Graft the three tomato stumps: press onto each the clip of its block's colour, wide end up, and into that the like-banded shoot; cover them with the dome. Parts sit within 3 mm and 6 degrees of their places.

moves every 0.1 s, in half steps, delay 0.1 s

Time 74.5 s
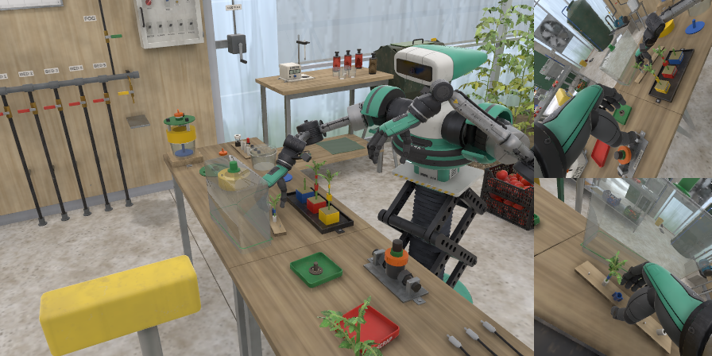C525 R498676572503598482412494452046t515516624i521578625m504578625r488578621l473580609e537647675 L578617528494600496598505481058t515490624i521417626m504417626r488416622l472415609e671619507

hold
hold
hold
hold
Rt499514500i500495501m500495501
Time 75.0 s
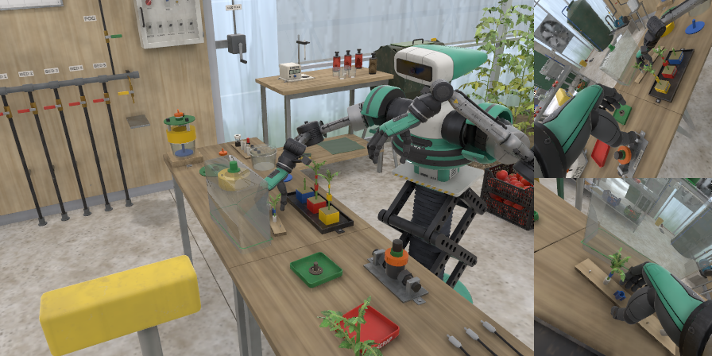C525 R498677573503598482412494452046t515516624i521578625m504578625r488578621l473580609e537647676 L578617528494600496598505481058t515490625i521417626m504417626r488416622l472415609e671619507

Rt499513501i502495501m499495502
Rt499513500i501495501m499495501
Rt501510500i501495501m500495501
Ri500495500m500494500
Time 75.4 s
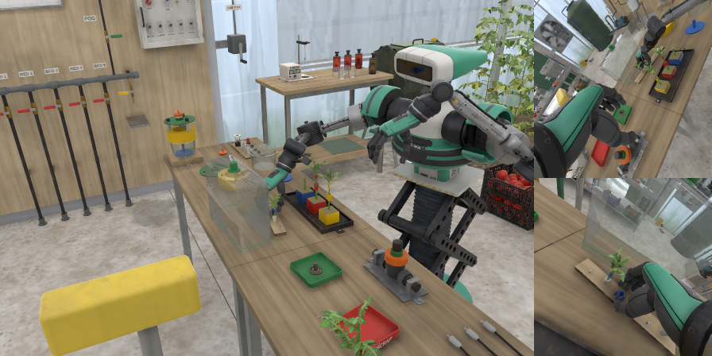C525 R498677573503598482412494452025t515532625i523572627m503571627r488578621l473580609e537647676 L578617528494600496598505481058t515490624i521417626m504417626r488416622l472415609e671619507

Ri500495500m500494500
Ri499494500m500493499
Ri499495500m500493499
Ri499493499m501493498
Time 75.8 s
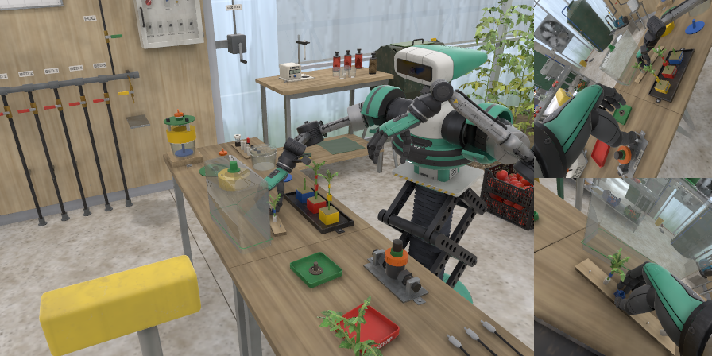C525 R498677573503598482412494452013t515535625i522564627m503563626r488578621l473580609e537647676 L578617528494600496598505481058t515490625i521417626m504417626r488416622l472415609e671619507

Ri499492498m501493498
Ri499492498m501493498
Ri500493499m500494499
Rt500501499i500494499
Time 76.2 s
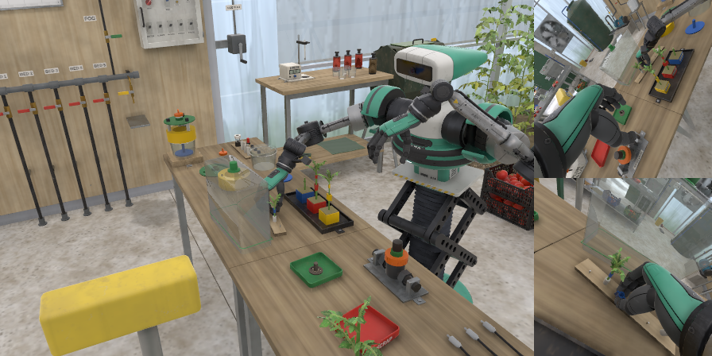C525 R498677573503598482412494452006t515534625i521557626m504554624r488578621l473580609e537647676 L578617528494600496598505481058t515490625i521417626m504417626r488416622l472415609e671619507

Rt499499499m500496499
Rt498499499m500496498
Rt499502499m500496498
R502498499t500508498m500497498
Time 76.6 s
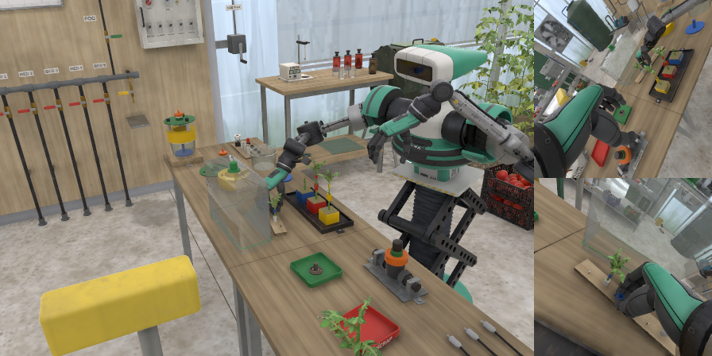C525 R498677573503598482412494452006t514531625i521554625m504551623r488578621l473580609e537647676 L578617528494600496598505481058t515490625i521417626m504417626r488416622l472415609e671619507

R502490499t502512497m500498499
R500478500
R495466498t501503500m501502501
R491458496t501504500m501503501e494480492
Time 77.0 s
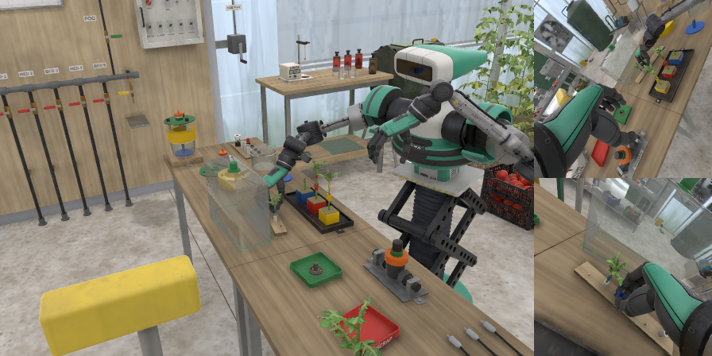C525 R497673572503598482412494452005t515534624i521556626m504552624r488578621l473580609e537646675 L578617528494600496598505481058t515490625i521417626m504417626r488416622l472415609e671619507

R496464500500496500500t501505500m501503501
R507476510500488500500t501508499m501501500
R520484521503480501500t501509498m500499499
R528482528503472501500m499497498
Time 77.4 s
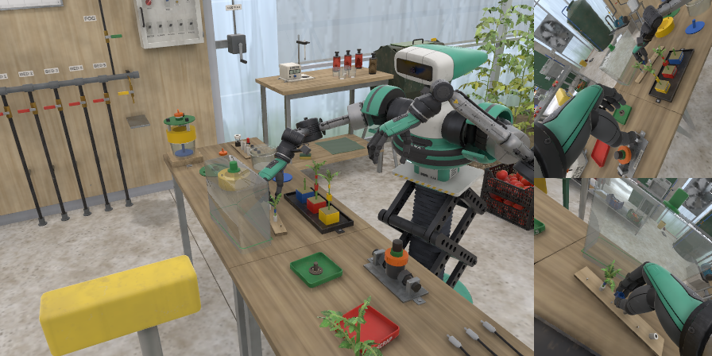C525 R499667574504598483417494445005t515535625i522557626m505555624r488578621l473580609e536643677 L578617528494600496598505481058t515490624i521417626m504417626r488416622l472415609e671618507

R529482530503466501500
R531484529503462501500
R531484529504462500500
R528486528504462500500
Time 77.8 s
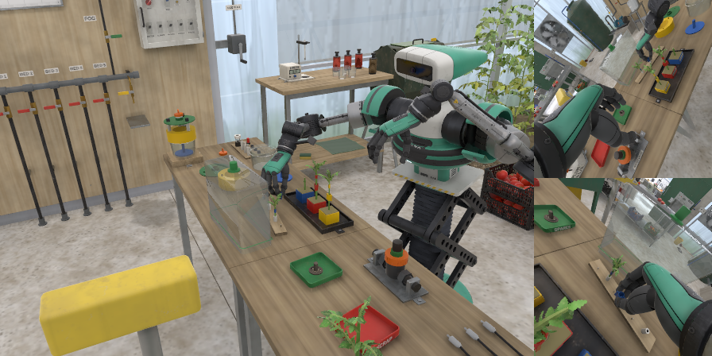C525 R505664580507599487434494425004t515535625i522557626m504553623r488578621l473580609e537641685 L578617528494600496598505481058t515490625i521417626m504417626r488416622l472415609e671618507

R527486526504462500500
R527486526504462500500
R527486526503464501500
R527484524503464501500
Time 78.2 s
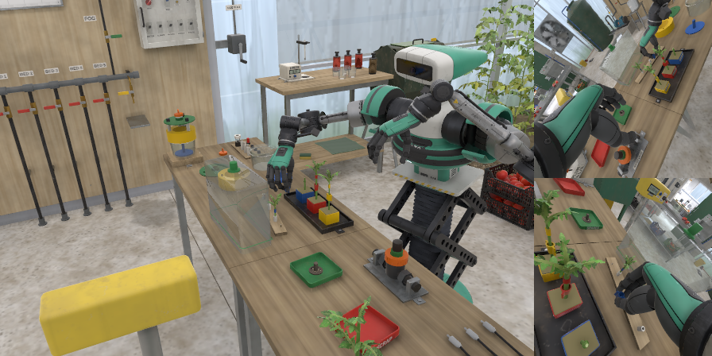C525 R511661586509599491457496410004t515535625i522557626m504553623r488578621l473580609e539639691 L578617528494600496598505481058t515490624i521417626m504417626r488416622l472415609e671618507

R527486526504462500500
R529486525504462500500
R530486527504462500500
R530486527504462500500
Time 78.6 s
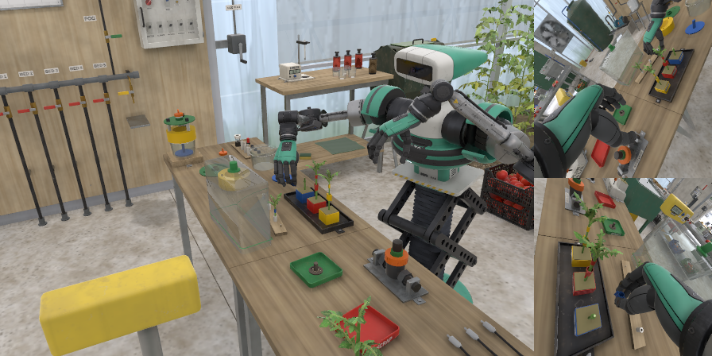C525 R517658592510599497483498401004t515535625i522557626m504553623r488578621l473580609e539637693 L578617528494600496598505481058t515490624i521417626m504417626r488416622l472415609e671618507

R530484527504464500500
R529484530504468500500
R527486526503474501500e502486512
R523488522503478501500
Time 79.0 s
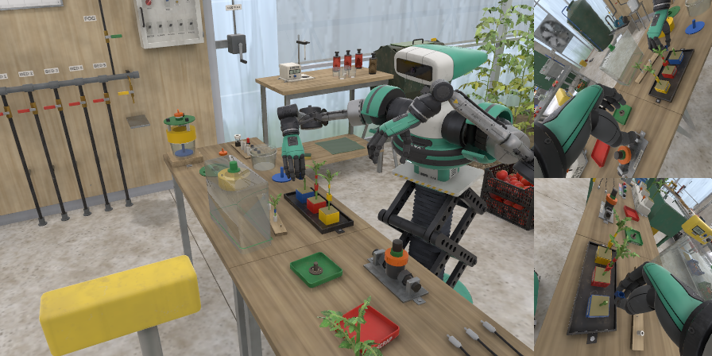C525 R523655598509600501507501400004t515535625i522557626m504553623r488578621l473580609e540636696 L578617528494600496598505481058t515490625i521417626m504417626r488416622l472415609e671618507

R517490516503484501500
R513494511502492499500
hold
hold
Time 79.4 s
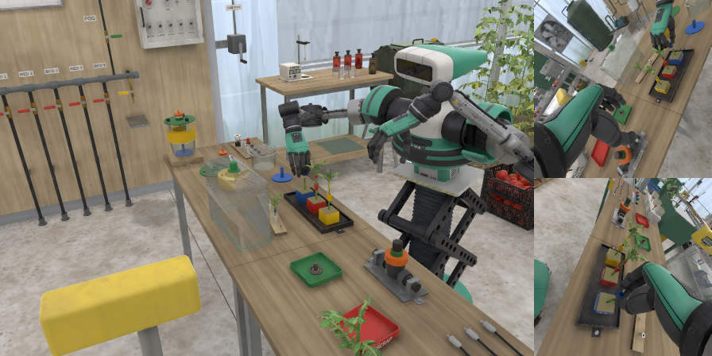C525 R526654600508600503514502401004t515535625i522557626m504553623r488578621l473580609e540635697 L578617528494600496598505481058t515490625i521417626m504417626r488416622l472415609e671618507

R500500500500500500500
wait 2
R500500500501500497500
R498502501501500493500
R496504502502500487500
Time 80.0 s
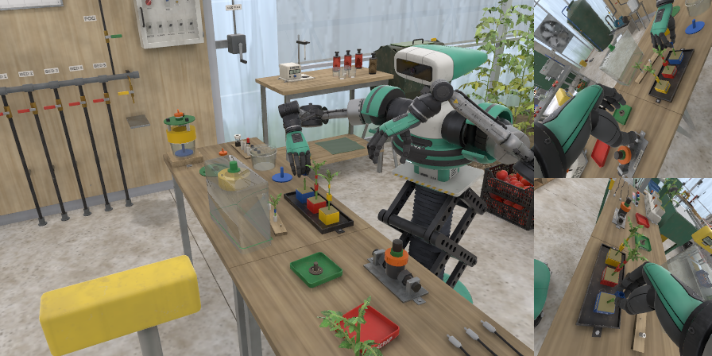C525 R526654600510599504514502401004t515535625i522557626m504553623r488578621l473580609e540635696 L578617528494600496598505481058t515490625i521417626m504417626r488416622l472415609e671618507

R496506502503500485500
R496506502503500485500
R498506501502500487500
R498510501502500492500
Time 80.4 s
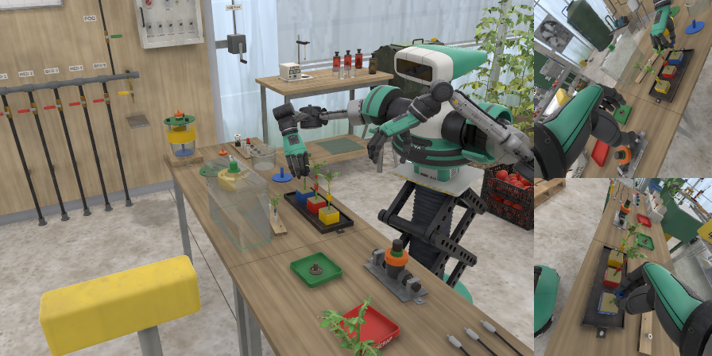C525 R526655601520598505515502401004t515535625i522557626m504553623r488578621l473580609e539636694 L578617528494600496598505481058t515490625i521417626m504417626r488416622l472415609e671618507

R498514501502500495500
R500514500
R500512500
hold
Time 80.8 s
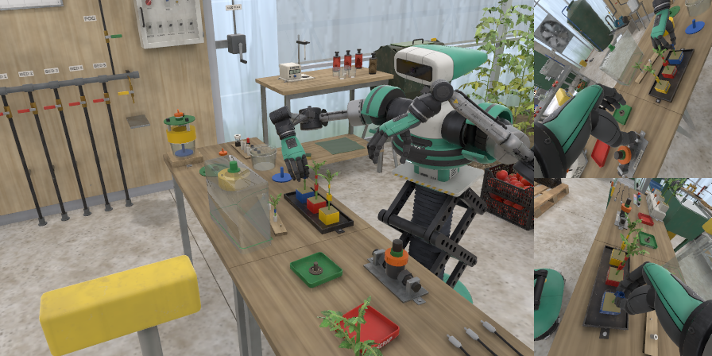C525 R526658601524597506515503401004t515535625i522557626m504553623r488578621l473580609e540637694 L578617528494600496598505481058t515490625i521417626m504417626r488416622l472415609e671618507

hold
hold
R500504500t500500499i500498499m500499500
R501506502t501500500i500499500m500499500
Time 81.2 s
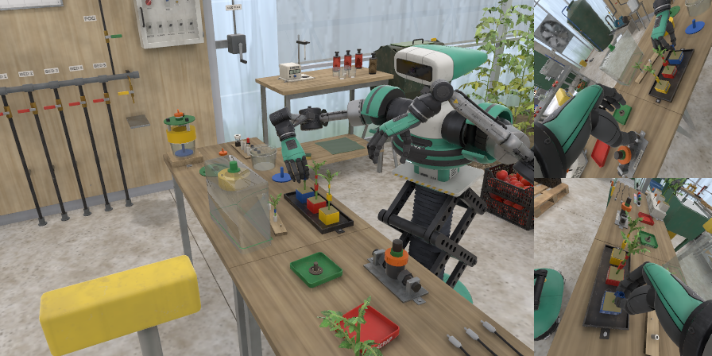C525 R526659601524597506515503401005t515535625i522557626m504553623r488578621l473580609e540637694 L578617528494600496598505481058t515490624i521417626m504417626r488416622l472415609e671618507

Rt500499500i500501500m500501500r500501500l500501500
Rt500499500i500502500m500503500r500502500l500502500
R500498500499500503500t500498500i500503500m500503500r500503500l500503500
R503494501497502506500t500498500i500503500m500503500r500504500l500504500
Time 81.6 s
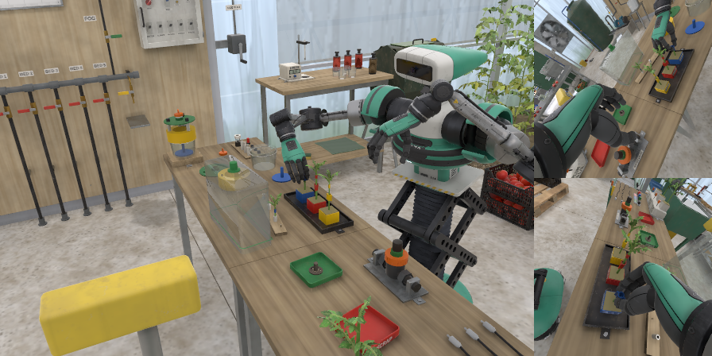C525 R526659601523597506515503401008t515533625i522559626m504555623r488580621l473581609e540637695 L578617528494600496598505481058t515490624i521417626m504417626r488416622l472415609e671618507

R503490501496504514500t500495500i500507500m500507501r500506500l501504500
R504488503494508519500i499505499m500507501r500504500l500503500
R505486502490510524500t500498499m500506501r500501500l500501500
R505486502489510526500m500503501r500497500l500498500
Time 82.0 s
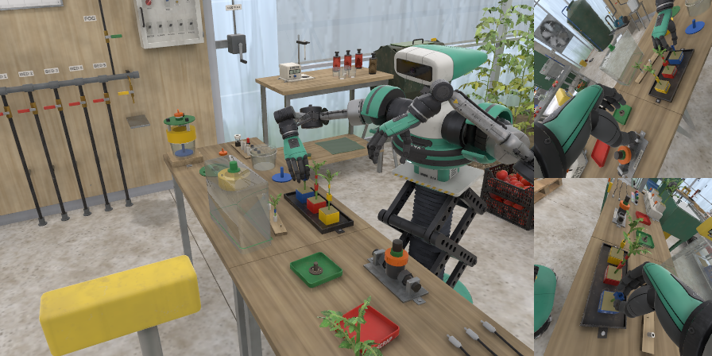C525 R526658601513599502510501401020t515529625i521565625m504562624r488585621l473586609e542635700 L578617528494600496598505481058t515490624i521417626m504417626r488416622l472415609e671618507

R505488502492508523500r500496500l500496500
R505490502493506517500r500495500l500496500
R505492502495504512500r500496500l500496500
R505496502498502508500r500496500l500496500
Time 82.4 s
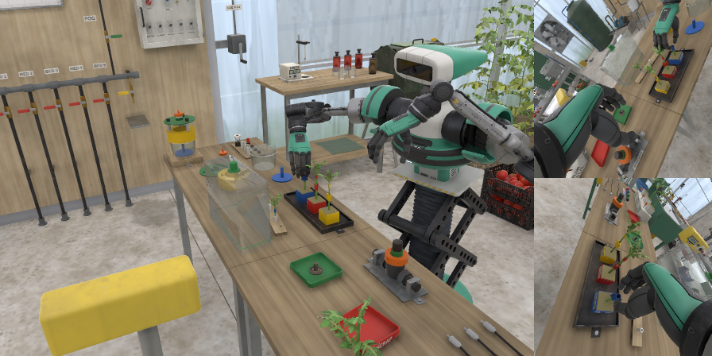C525 R526655601498600496505496400021t515529624i521565625m504564625r488580622l473582609e544632705 L578617528494600496598505481058t515490624i521417626m504417626r488416622l472415609e671618507

R503498501r500496500l500496500
Rr500495500l500496500
Rr500495500l500496500
Rr500495500l500496500
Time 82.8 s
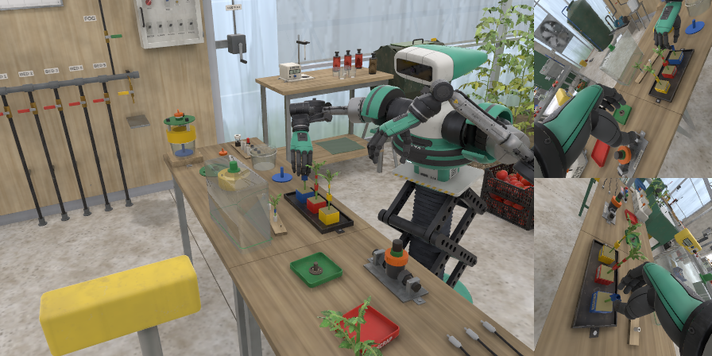C525 R527655601495600495505495400020t515529624i521565625m504564625r488575622l473576609e545632706 L578617528494600496598505481058t515490624i521417626m504417626r488416622l472415609e671618507

Rt500506500i500493500m500493500l500496500
Rt500512500i500489500m500488499
Ri500488499
hold
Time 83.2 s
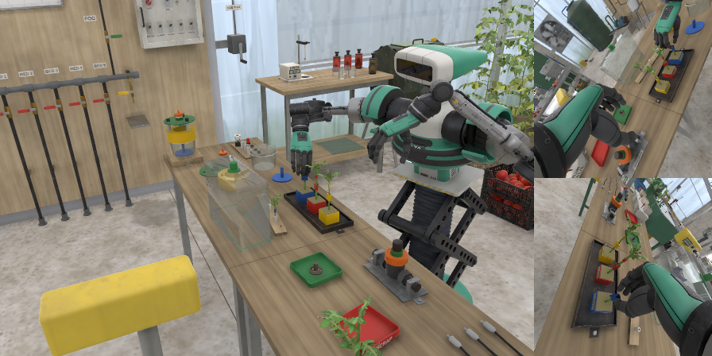C525 R527655601495600495505495400004t515537624i521557625m504555625r488571622l473572609e545632706 L578617528494600496598505481058t515490624i521417626m504417626r488416622l472415609e671618507

hold
Rm500499499
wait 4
R500502500
R498506501498502501500
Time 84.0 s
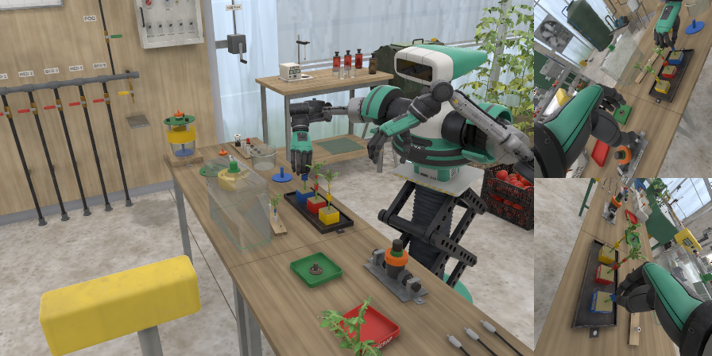C525 R527655601495600495505495400000t515540624i521552625m504552623r488571622l473572609e545632706 L578617528494600496598505481058t515490625i521417626m504417626r488416622l472415609e671618507

R499510503
R501510502
R500516500t501501499
R500522500t502501499
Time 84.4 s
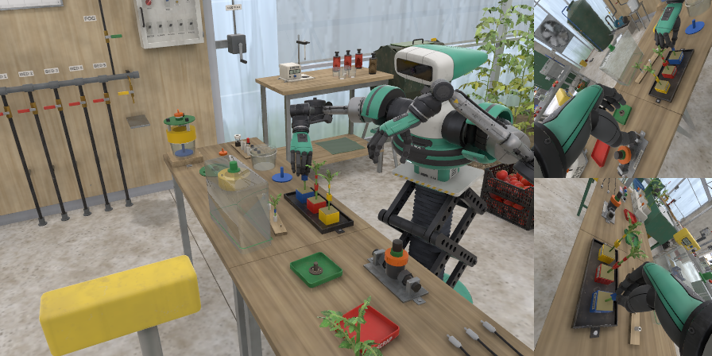C525 R527656601494600494504494400000t515541624i521553625m504552623r488571622l473572609e545632707 L579616528494600496598505481058t515490625i521417626m504417626r488416622l472415609e671618507

R500526500t502501499
R499530498501498497500i500499499m501501501
R499532498t503501501i500498499m501502502
Ri500497498
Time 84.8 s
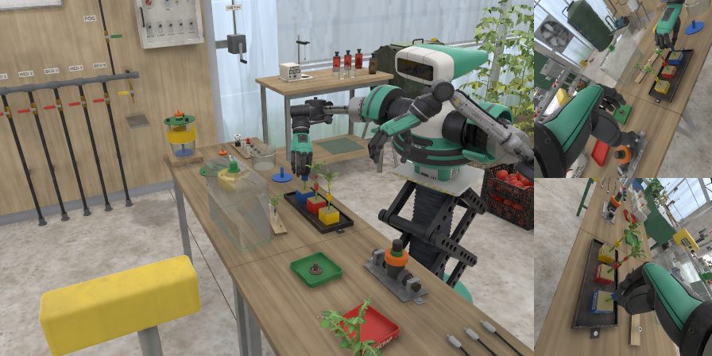C525 R527657601494600493504493400000t515542623i521553624m505551623r488571622l473572609e546632707 L579616528494600496598505481058t515490624i521417626m504417626r488416622l472415609e671618507

Rt504501502i500496498m501503503
R499534498t505500502i500495498m500503503
Rm499504503
hold
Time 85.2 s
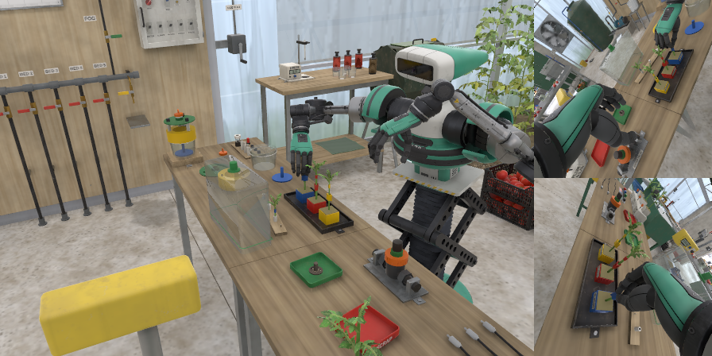C525 R527657602494600493504493400000t515543624i522553624m504552624r488571622l473572609e546632707 L579616528494600496598505481058t515490625i521417626m504417626r488416622l472415609e671619507

R499534498t500498500i499499500m500500499
R498526496t500499500i499500500m501500500
R498514496i500501500r500501500l500501500
R498506496t501498501i501502500m500501501r500502500l500502500
R499500498t501497500i501502500m500503500r500503500l500503500
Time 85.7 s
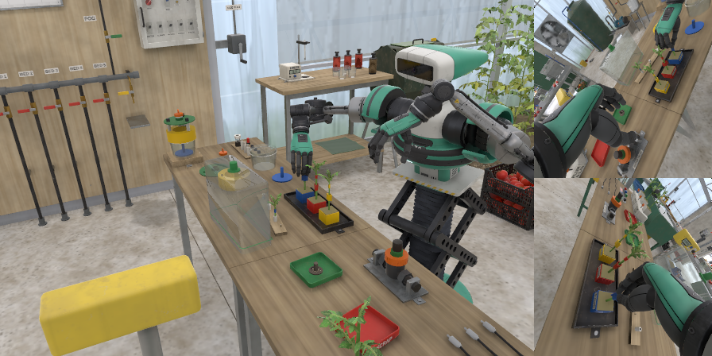C525 R527656601495600494504494400000t515543624i521555625m505552624r488571622l473572609e545632707 L579617528494600496598505481058t515490625i521417626m504417626r488416622l472415609e671619507

R500490500t501497500i500503500m500504500r500503500l500503500
R499478498t500491500i500506500m500506500r500505500l500505500
R490458498t500486501i500512501m500511501r500510500l500510500
R480446497t500483500i500516501m499516501r500514500l500514500
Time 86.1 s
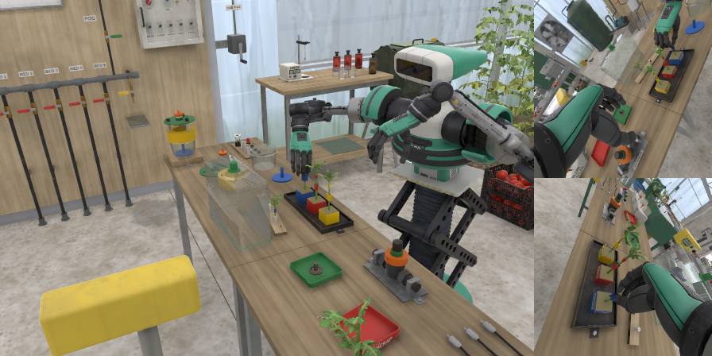C525 R526653601495600494505494400007t515536624i522560624m505558624r488576622l472578609e544632705 L578617528494600496598505481058t515490624i521417626m504417626r488416622l472415609e671618507

R474450489t500482500i499518501m499518501r500517500l500514498
R468464478501496502500t500483500i499517500m499517500r500516500l500512496
R465486460500486504500i500510500m500511500r500509500e474508442
R466504444500474509500i500503500r500502500l500503499
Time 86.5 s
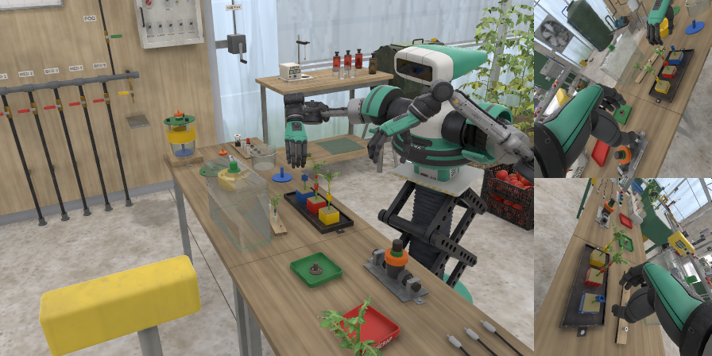C525 R520644598495600494507494400051t515515625i521582626m504580625r488597622l472595607e539633695 L578617528494600496598505481058t515490625i521417626m504417626r488416622l472415609e671618507

R466516436499466512500r500497500l500499501
R466518432498464513500t500499500r500496500l500497501
R464520433498464513500r500496500l500496502
R466520436499464514500r500496500l500497501
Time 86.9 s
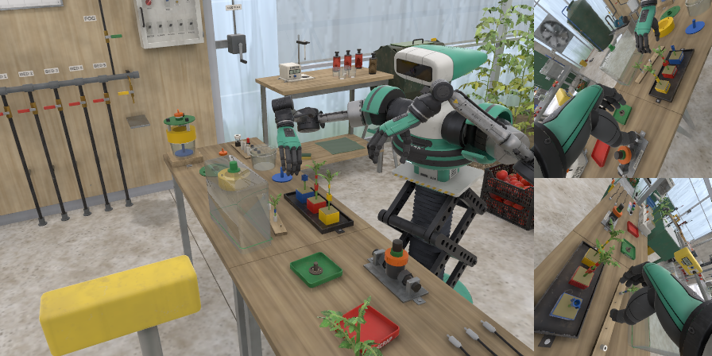C525 R512647584489599491531495405056t515511625i521583626m504583625r488595622l472594607e535636678 L578617528494600496598505481058t515490624i521417626m504417626r488416622l472415609e670619507

R466518436499464514500r500496500l500497501
R467518438499466512500r500495500l500496501
R469516442498472510500r500495500l500496501
R474514451499480507500r500496500l500496501
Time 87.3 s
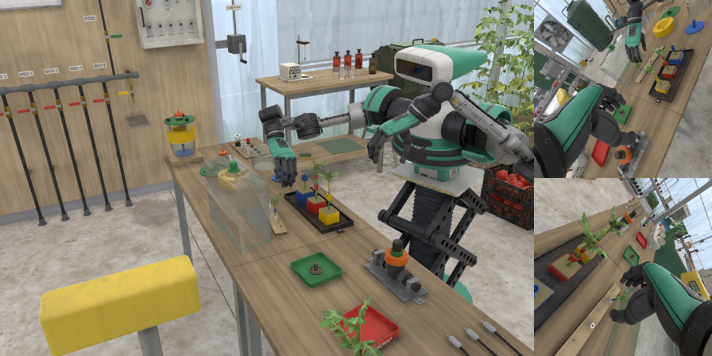C525 R505651571484598487555498416057t515511625i521583626m504583625r488589622l472590609e534635660 L578617528494600496598505481058t515490624i521417626m504417626r488416622l472415609e670619507

R481508465498486505500r500496500l500496500
R489506479500492504500r500497500
R495504491l500499500
R499500498
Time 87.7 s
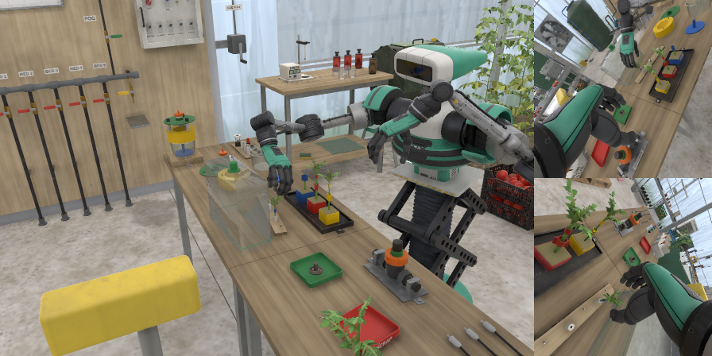C525 R501653564481597486562500422057t515511625i521583626m504583625r488584622l472585609e535634653 L578617528494600496598505481058t515490624i521417626m504417626r488416622l472415609e670619507

R500498500498500501500
hold
hold
R499510498
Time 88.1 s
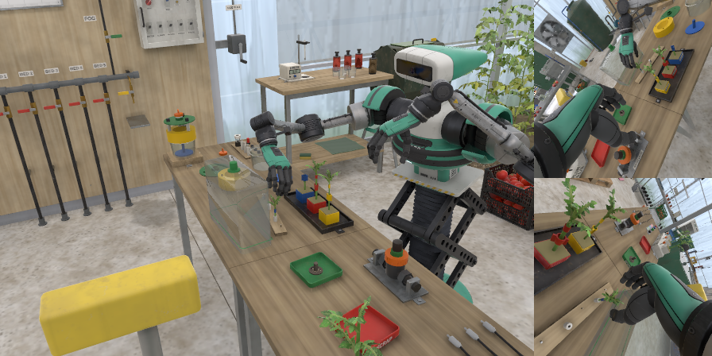C525 R501653563481597485562500422056t515511625i521583626m504583625r488584622l472585609e535634653 L578617528494600496598505481058t515490625i521417626m504417626r488416622l472415609e670619507

R496522497
R493542495
R491558491
R491566491
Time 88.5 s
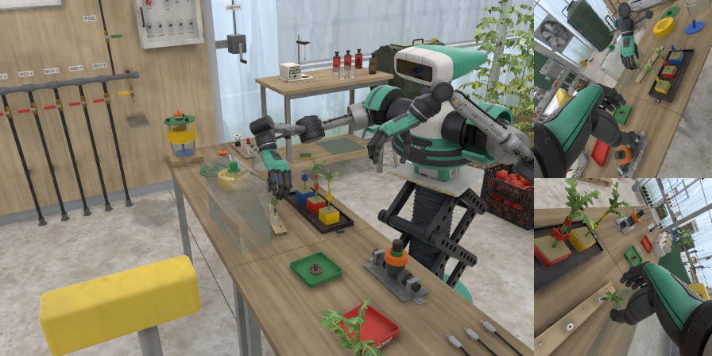C525 R500659563481597485562500422056t515511625i521583626m504583625r488584622l472585609e535637652 L578617528494600496598505481058t515490625i521417626m504417626r488416622l472415609e670619507

R489558492
R493540495e504508498
R495524496
R497510499
